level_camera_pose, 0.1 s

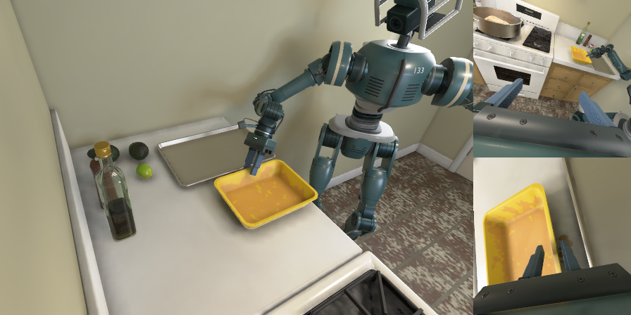R 94 609 739, -28 83 -49, -49 31 81, 33. L 958 373 708, -82 43 -38, -46 -9 88, 110. Camera 659, 5 60 80, 100 -8 0
R523652435472583451451531581033 L740593427418543462454491588110

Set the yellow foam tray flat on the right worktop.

R522655433472583451451531581033
